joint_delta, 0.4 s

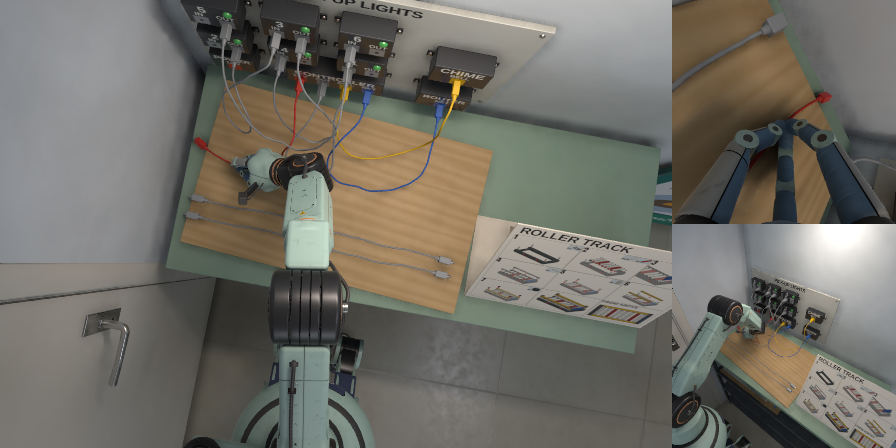R joints -9 42 95 -111 -45 109, 533 259 885, 10 70 -71, 90 25 37, 0, tips 0 -4 148, 6 5 149, -5 6 148. Torso joints 270. Base. Camera 347 27 2015, 8 -1 -100, 17 -98 2

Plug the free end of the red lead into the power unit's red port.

R499501500503501498526t500520488i473483479m524484481 B500500500
